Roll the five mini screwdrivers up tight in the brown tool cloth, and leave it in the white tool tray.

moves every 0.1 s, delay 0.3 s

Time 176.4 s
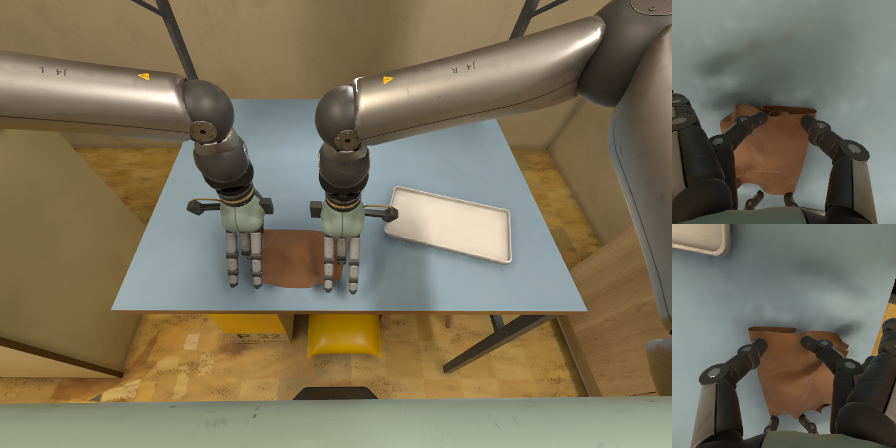C555 R503637332500600500495500400038t500471645i523602629m500527647r477600631e569534321 L458638335500600500505500600038t500529645i523399630m500473647r477397629e397532309

R500501499
hold
hold
hold
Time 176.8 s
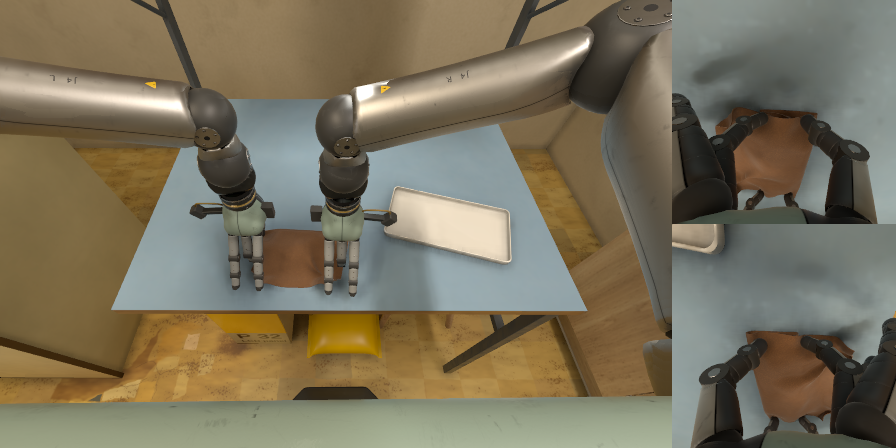C555 R503639332500600500495500400038t500471645i523602629m500527647r477600631e569537321 L458640335500600500505500600037t500529645i523399630m500474646r477397629e398534310

R501500499 L500501499m500499500
R501501499
R501502499
Lm500499501
L501502499
R501502498 Lm500498501
hold
R501502499
hold
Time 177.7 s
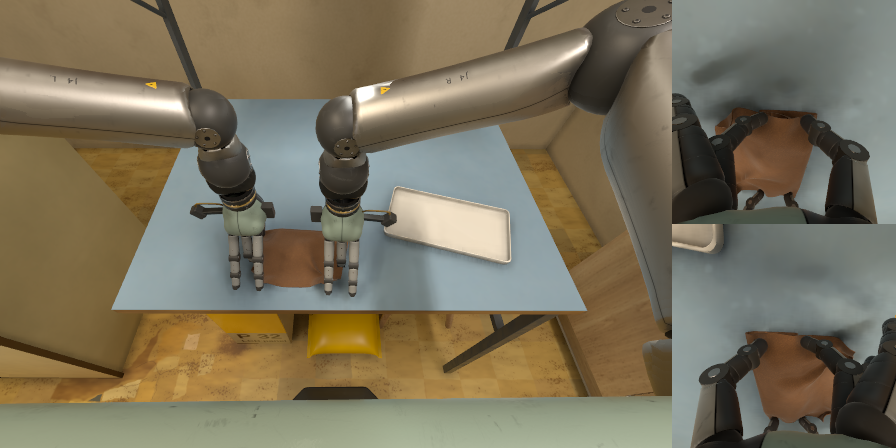C555 R503640333500600501495501400038t500471645i523602629m500527647r477600631e569537322 L458640336500600500505500600037t500529645i523399630m500473646r477397629e398535311

Rt500501500 Lt500500501
Rt500502500m500498500r500502498 Lt500499501m500500501
Rt500505500m500495500 Lt500496500m500504500
Lt500495500
Rt500505500m500495500 L500501498t500494500
Rt500505500m500495500 Lm500504501
Rt500505500m500495500 L500502499t500495500m500504501
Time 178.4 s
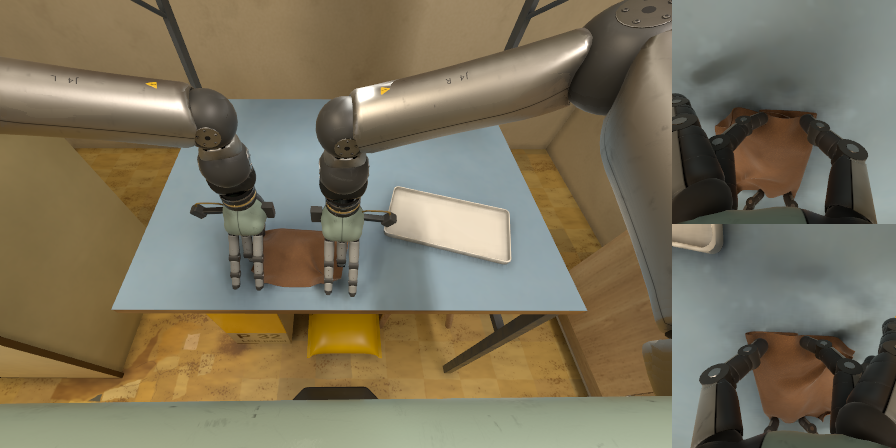C555 R503640333500600501495501400035t500473645i523602629m500525647r477600632e569537322 L458640336500600500505500600036t500527645i523399630m500474646r477397629e398535311

Rt500505500m500495500 Lt500494500m500504501
Rt500505500m500495500 Lt500494500m500505500
Rt500506500m500495500 L500501499t500494500m500501500
Rm500495500 Lt500494500
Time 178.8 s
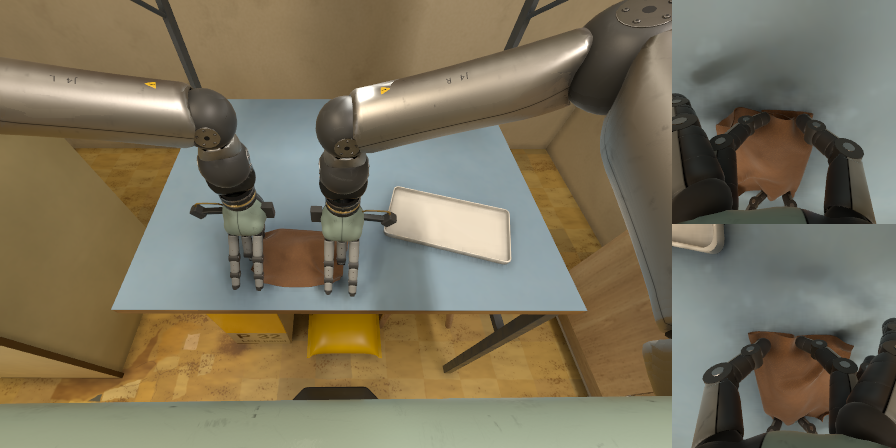C555 R503640333500600501495501400027t500476645i523602629m500520647r477599632e569537322 L458640336500600500505500600029t500523645i523399630m500476647r477397629e398534311

Rt500501500m500494500 L500502499t500494500
Rm500494500 Lt500494500
Rm500494500 Lt500494500
R501502498m500494500 Lt500494500
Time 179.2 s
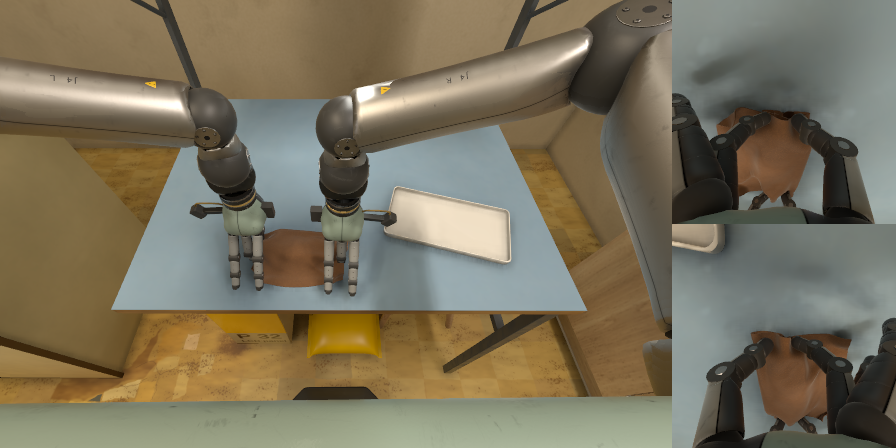C555 R503640333500600501495501400019t500479645i523602629m500516647r477599632e569537321 L458640336500600500505500600023t500517645i523399630m500477647r477397629e398534311

Rm500494499 Lt500494499
Rm500493499 Lt500493499
Rm500494499 Lt500493499
Rm500494500
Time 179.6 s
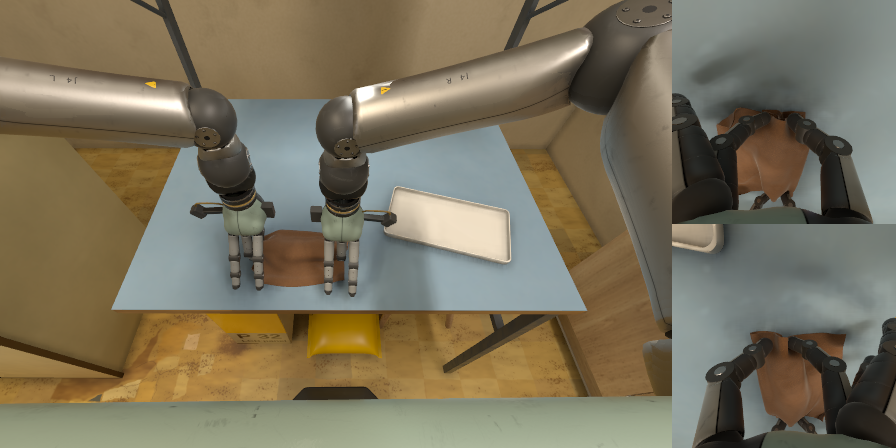C555 R503640333500600501495501400015t500478645i523602629m500510647r477599632e569537322 L458640336500600500505500600018t500512646i523399630m500477647r477397629e398534311

Rm500494500 Lt500494500
Rt500502499m500496499 Lt500496500
Rt500512496i500499501m500485492r500502498 Lt500491495i500500499m500515495r500502502
Rt500522491i500497503m500472481r500499501 Lt500482489i500503502m500530487r500506505
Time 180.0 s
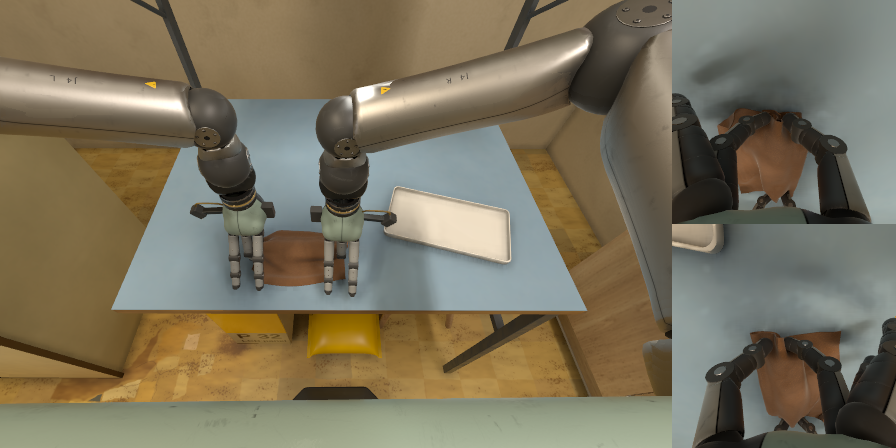C555 R503640333500600501495501400011t500478645i523602629m500506647r477599632e569537322 L458640336500600500505500600013t500507645i523399630m500477647r477397629e398534311

Rt500529486i500495504m500465472r500496503 Lt500475483i500506505m500540478
Rt500526488i500494505m500469476r500494505 Lt500478485i500506505m500534481r500506505
Rt500525488i500494505r500493505 Li500505504r500506505
Ri500494505r500493505 Li500504503m500534482r500506505
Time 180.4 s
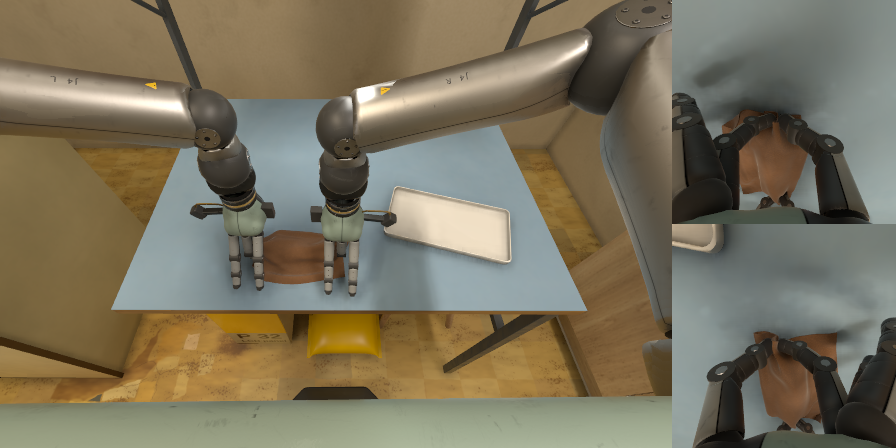C555 R503640332500600501495501400000t500482644i523601630m500499644r477598633e569537321 L458640335500600500505500600000t500501643i523403634m500483644r477400632e398535310

Ri500493505 Lr500507505
Ri500493504r500495503 L500499499r500506504
R501498499i500493504 L500496500i500502501r500503502
R501494500499501500500i500493504r500496502 L500493500500501500500r500503502
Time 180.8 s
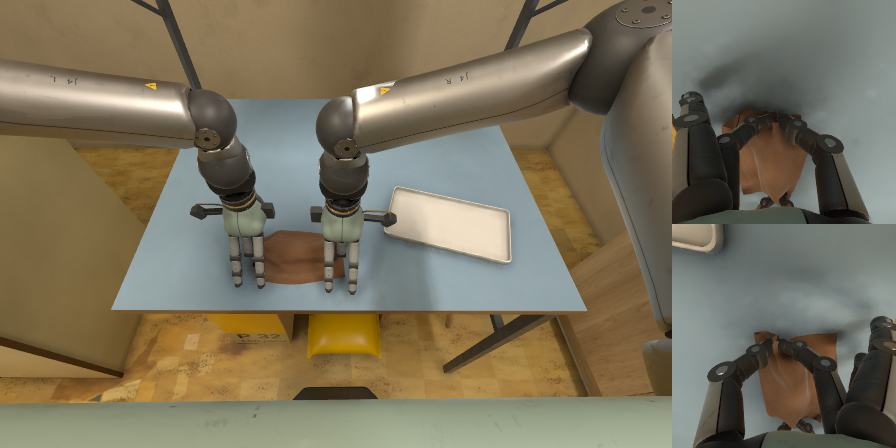C555 R503640332500600501495501400000t500482644i523594636m500499644r477591639e569537321 L458640335500600500505500600000t500501643i523409639m500484644r477407637e398535310

R502491500i500493504r500496502 L500491501r500504502
R502490501i500494503r500496502 L500490501500501500500i500503501r500503502
R501490501i500494503r500496502 L500490502i500504502r500502501
R501491501500501501500i500495503r500496502 L500490501i500505503r500502501
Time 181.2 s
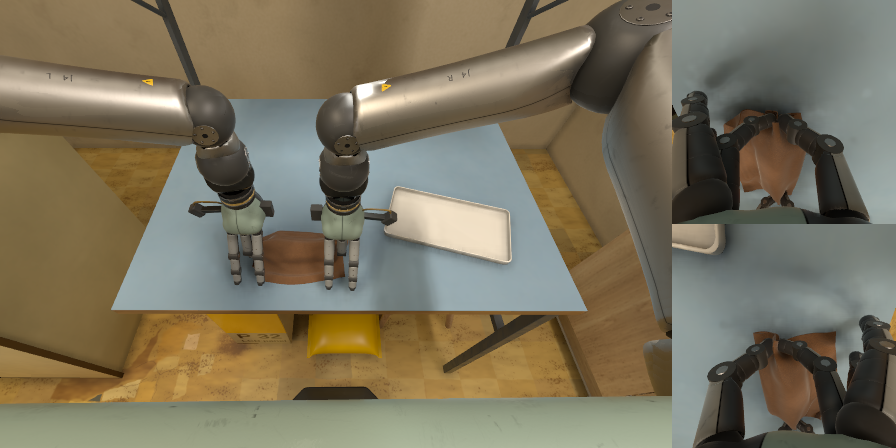C555 R503638332500600500494500400000t500482644i523586641m500499644r477586642e569536321 L458639335500600500506500600000t500501643i523412640m500484644r477412640e397534310

R501494500r500496502 L500493500500501500500i500506503r500501500
Lr500502501
Rr500497501 Li500503501r500502501
Li500503501r500503502
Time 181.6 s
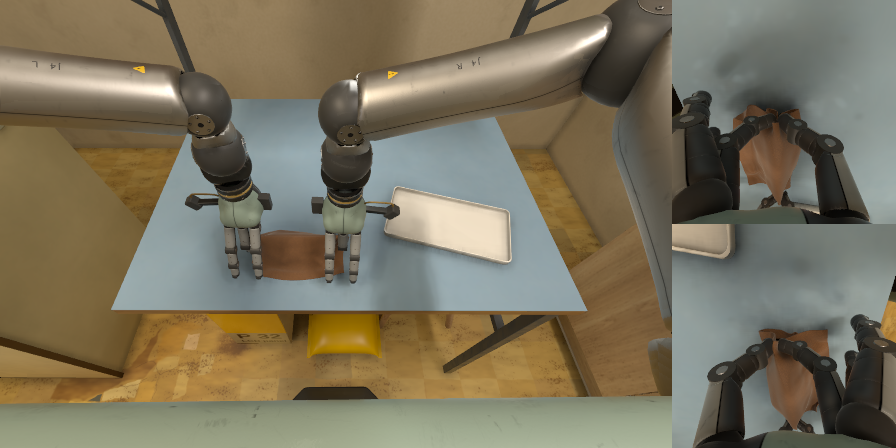C555 R503635333499600500493500400000t500482644i523579644m500499644r477581644e570534321 L458635336500600500506500600000t500501643i523416642m500484644r477416642e397532309

Li500503501
hold
R501501499 L501501499r500500499
R501503499 L501504499r500499499
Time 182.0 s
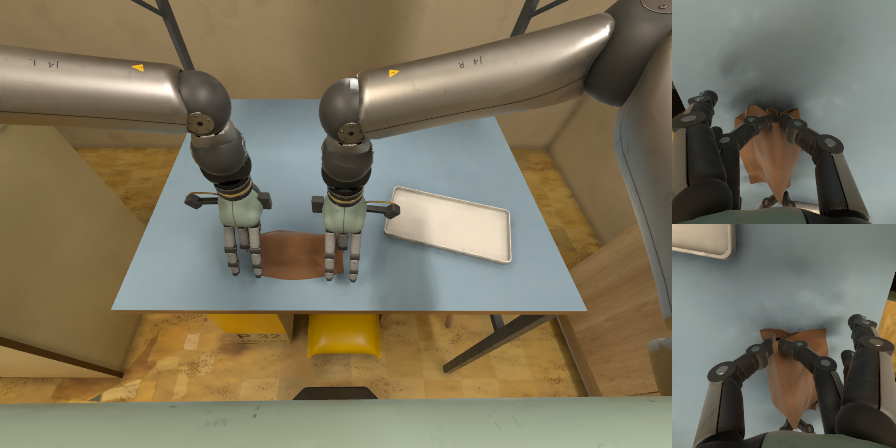C555 R503634333499600500493500400000t500482644i523578645m500499644r477578645e571534320 L458635336500600500507500600000t500501643i523420644m500484644r477417643e397532309

R500505499500500499500 L501506498r500499499
R500506499 L501506498r500503501
R500507498 L500507498501499500500
R500506498 L500507498
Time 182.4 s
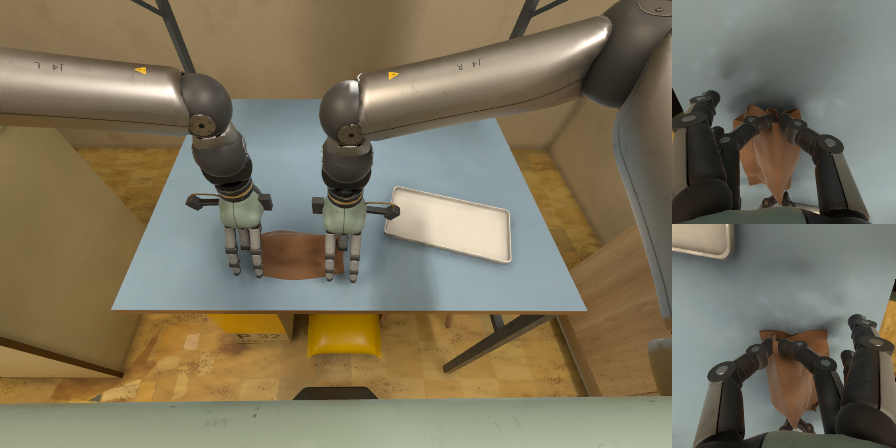C555 R503636333500600500493500400000t500482644i523578645m500499644r477578645e570535321 L458636337500600500507500600000t500501643i523422645m500484644r477418644e397532309

R500504498 L501505498r500502501
R501502499
hold
hold
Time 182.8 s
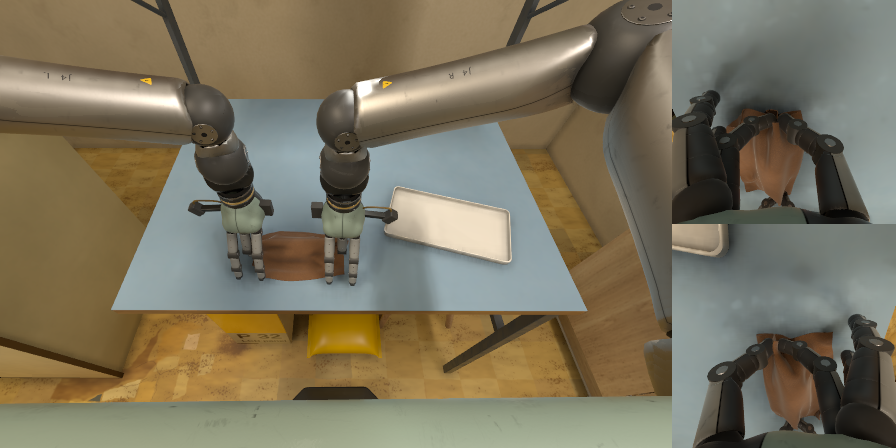C555 R503639333500600500493500400000t500482644i523578645m500499644r477578645e569536321 L458639336500600500506500600000t500501643i523422645m500484644r477421645e397534310

hold
Rt500523489i500502499m500472479r500502499
Rt500512495i500511494m500490492r500511495
Rt500497500i500518489m500515501r500517490
Rt500491501i500516490m500526502
Rt500488502i500513491m500528503r500513491
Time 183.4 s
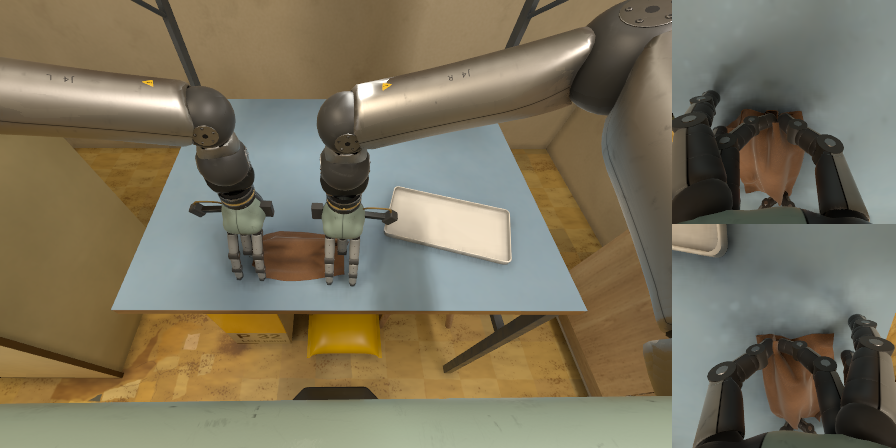C555 R503639333500600500493500400000t500482644i523578645m500499644r477578645e569537321 L458639336500600500506499600000t500501643i523422645m500484644r477422645e397534310

Rt500490502i500510492m500519503r500511491
Rt500495501m500507501
Rt500499500
Ri500502498m500499500r500502498
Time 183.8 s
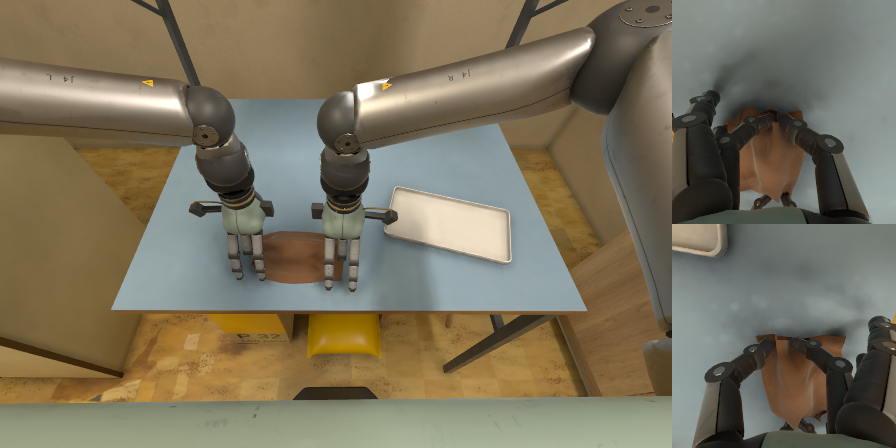C555 R503639333500600500493500400023t500478644i523595635m500519646r477595636e569537321 L458639336500600500506500600000t500501643i523422645m500484644r477423645e397534310

Rr500502498
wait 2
R500499498r500505496
R500497497501499500500
R501495496502499500500
